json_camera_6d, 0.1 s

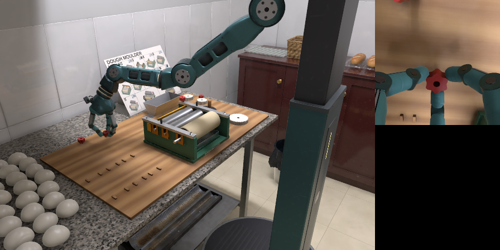R -326 29 1242, 1 89 45, 90 -21 39, 24, tips 0 -21 152, 17 10 152, -17 10 152. Base. Camera 644, -1 -90 -44
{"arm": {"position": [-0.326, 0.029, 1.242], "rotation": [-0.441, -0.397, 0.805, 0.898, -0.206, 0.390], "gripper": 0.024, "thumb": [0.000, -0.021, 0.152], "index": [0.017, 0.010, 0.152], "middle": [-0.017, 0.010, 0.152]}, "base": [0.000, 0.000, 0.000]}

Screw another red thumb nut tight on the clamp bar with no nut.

{"arm": {"position": [-0.325, 0.009, 1.232], "rotation": [-0.441, -0.397, 0.805, 0.898, -0.206, 0.390], "gripper": 0.009, "thumb": [0.000, -0.010, 0.146], "index": [0.002, 0.002, 0.143], "middle": [-0.003, 0.002, 0.144]}, "base": [0.000, 0.000, 0.000]}
